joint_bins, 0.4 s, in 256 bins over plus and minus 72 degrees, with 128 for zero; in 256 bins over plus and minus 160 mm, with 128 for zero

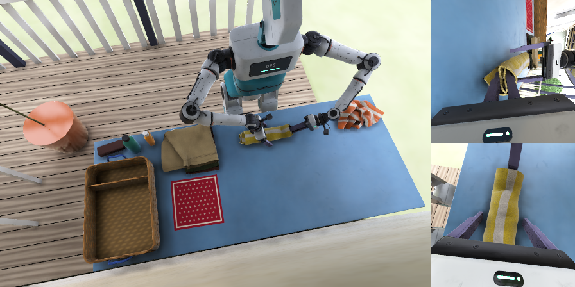R joints 89 40 -111 121 -98 43 -7, 361 -20 22, 2 49 -87, 100 -5 0, 115. L joints 76 62 -110 108 148 -36 173, 371 91 32, -4 -86 -50, -3 -50 87, 17. Torso joints 329. Base. Camera 850 -400 1296, -37 6 -93, 22 98 -3

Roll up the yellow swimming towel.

128 128 128 128 128 128 128 149 128 128 128 128 128 128 128 29 128 128 128 128
